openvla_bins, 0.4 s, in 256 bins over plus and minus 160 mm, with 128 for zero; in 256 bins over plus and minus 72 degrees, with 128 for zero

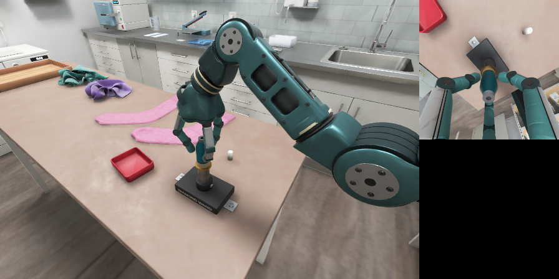R -16 22 483, 2 80 59, 98 11 -19, 39, tips 0 -27 152, 24 14 153, -24 14 152. Base. Camera 460, -2 -80 -60

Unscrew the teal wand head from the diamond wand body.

127 128 128 128 146 141 68 128 128 128 128 128 128 128 128 128 128 128 128
